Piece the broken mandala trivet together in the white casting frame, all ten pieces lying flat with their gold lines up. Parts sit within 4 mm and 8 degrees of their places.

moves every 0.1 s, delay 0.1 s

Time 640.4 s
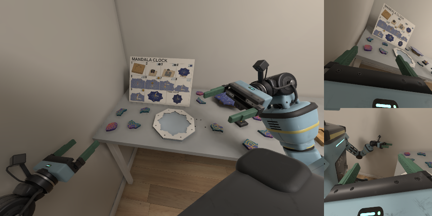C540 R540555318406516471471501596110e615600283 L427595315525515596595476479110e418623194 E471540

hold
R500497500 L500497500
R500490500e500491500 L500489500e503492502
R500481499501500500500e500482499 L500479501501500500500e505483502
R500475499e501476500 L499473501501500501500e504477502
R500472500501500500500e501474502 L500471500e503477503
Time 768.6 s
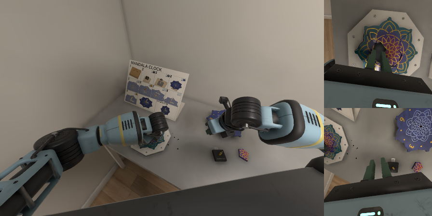C546 R555614322492595532597500525018e630571277 L479643333470593523561500579013e427582289 E491546

hold
L499502499
L499496499
L500485500500500500503
L500476501
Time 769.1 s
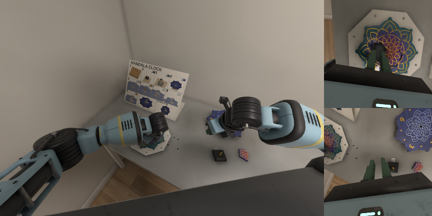C546 R555614322492595531597500525018e630571276 L479643333470593523561500579013e426582288 E491546

L500482500500500500497
hold
hold
hold
hold
L500506500500500500496
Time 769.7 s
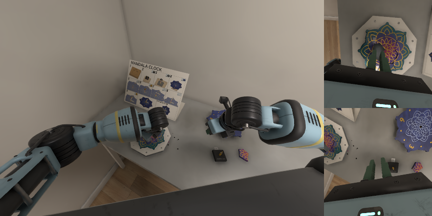C546 R555613322492595532597500525018e630571277 L479636333470593523561500579011e425579290 E491546

L500513500
L500515500
L500512500
L501510500
L500509500
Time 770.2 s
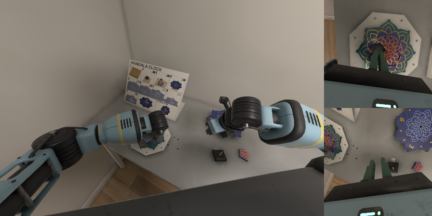C546 R555613322492595532597500525018e630571277 L479641333470592523561500579004e426582289 E491546

L500508500
L500506500
L500504500
L500501500500500499515
hold
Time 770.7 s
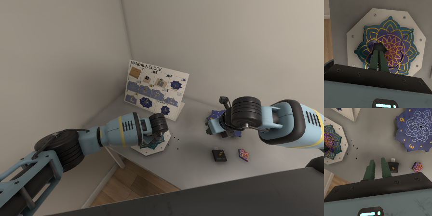C546 R555613322492595532597500525018e630571277 L479645333470592523561500579004e427583288 E491546

L500500500500500500500
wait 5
L500500499500500500492
hold
hold
hold
hold
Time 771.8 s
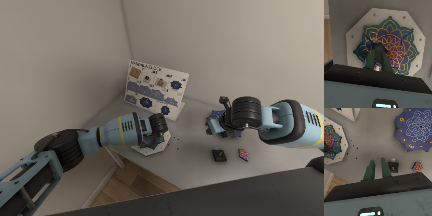C546 R555613322492595532597500525018e630571277 L479645333470593524562499579019e426583288 E491546

L500500500500500500496
hold
hold
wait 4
L500498500
L500493500
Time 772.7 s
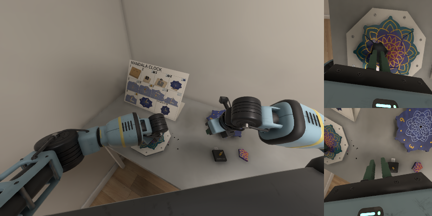C546 R555613322492595532597500525018e630571277 L479645333470593524562500579009e426583288 E491546

L500485500
L500478500
L500480500
L500490500
hold
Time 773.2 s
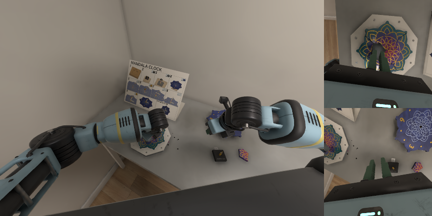C546 R555613322492595532597500525018e630571277 L480637333471593524562499579009e425580290 E491546

hold
R511504499500502500500 L496492498
R524508497499505500540 L490483494499503499500
R539513495498513500540 L480477488499511496500
R550517494498523499540 L470477482498521493500
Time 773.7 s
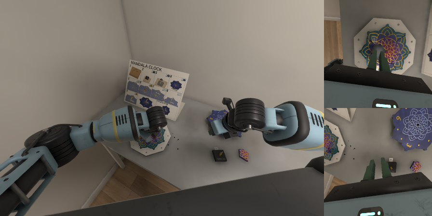C546 R559615321493595531598500522018e633569273 L478633332471593524563499578009e422578289 E491546

R556519493499532500538 L464478478499529493500
R557519492499537501500 L462479476499534495500
R557519492500539500500 L461479474499535500500
R557521492501538499500 L462480474499533505500e450475471
R550523493501531499500 L466482476500527505500e460477472
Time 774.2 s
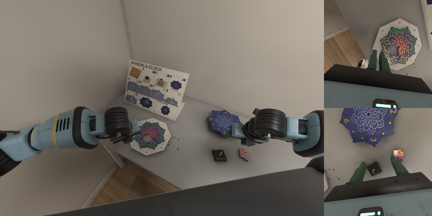C546 R588625318510595528593501464070e643556257 L459621320493595531593495536009e390570278 E491546

R540523494501523499500 L471485481500520503500e466482472
R524521496501513499500 L477490485500511501500
R511518498501506499500 L484492490500505501500
R503511500 L492496495
hold
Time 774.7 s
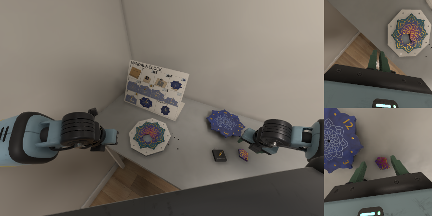C546 R606636315521595524574501433070e644552253 L445614311499594533600500505009e374562265 E491546

hold
R500500499
hold
R500500500
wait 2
R501506500500500500492
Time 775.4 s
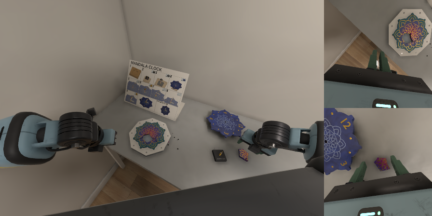C546 R606637315521595524574500433070e644553253 L445614310498594533600500505009e374562265 E491546

R502513499500501500500
R502518499
R501519500
R500517500
R500512500
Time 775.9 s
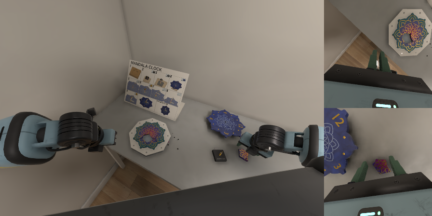C546 R607643315522595524574500432062e643556254 L445614310498594533600500505009e374562265 E491546

R500506500
hold
hold
hold
R501500500500500499492
hold
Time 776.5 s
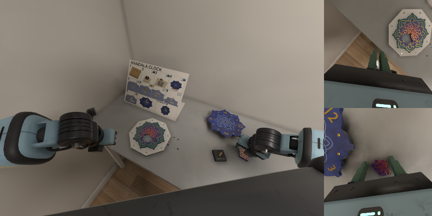C546 R607647315522595524574500432062e643558255 L445614310498594533600500505009e374562265 E491546

R500500500500500500492
R500500500500500500492
hold
R500500500500500500492
hold
